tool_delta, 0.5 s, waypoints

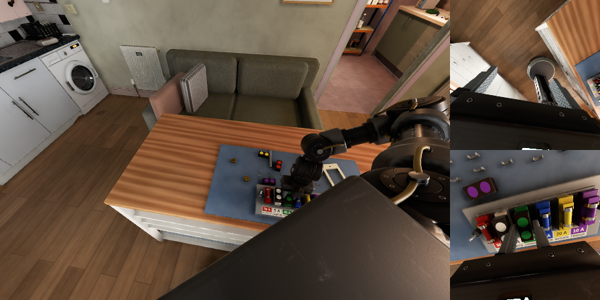R 275 668 308, 0 100 0, 99 0 -17, 32. L -577 172 79, 0 100 0, 88 0 48, 110. Base. Head -29 50. Camera 740, 0 76 65, 100 0 0

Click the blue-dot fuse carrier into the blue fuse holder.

R552530453500499514508 L500501500 B500500500
